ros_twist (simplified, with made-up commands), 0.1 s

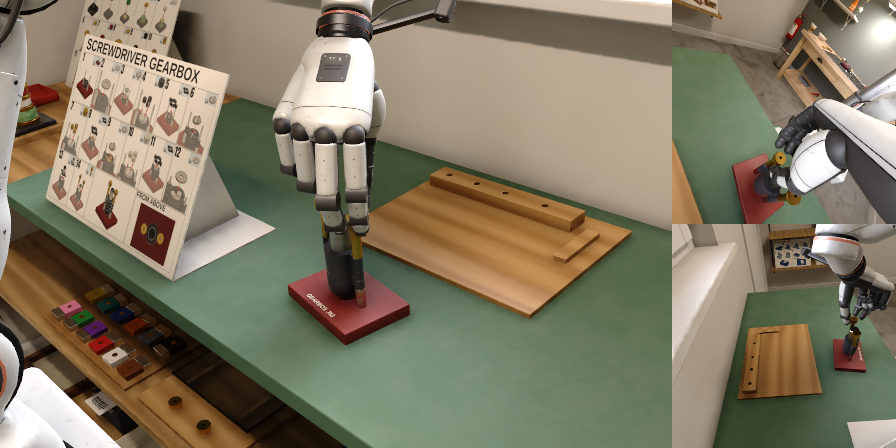R 512 -75 157, -2 0 -100, -86 -51 2, 33, tips 21 39 177, 34 93 178, 9 94 178, -14 57 93, -30 55 85. Base. Camera -20 -633 566, 58 65 -49, 71 -70 -8

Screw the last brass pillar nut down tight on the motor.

twist: {linear: {x: -0.004, y: 0.004, z: 0.007}, angular: {x: 0.01, y: 0.01, z: 1.85}}
gripper: {position: 0.033}
thumb: {thumb_x: 0.000, thumb_y: 0.000, thumb_z: 0.000}
index: {index_x: 0.000, index_y: 0.000, index_z: 0.000}
middle: {middle_x: 0.000, middle_y: 0.000, middle_z: 0.000}
ring: {ring_x: 0.001, ring_y: -0.001, ring_z: 0.013}
little: {little_x: 0.000, little_y: 0.000, little_z: 0.000}
cmd_vel: {linear: {x: 0.000, y: 0.000}, angular: {z: 0.00}}
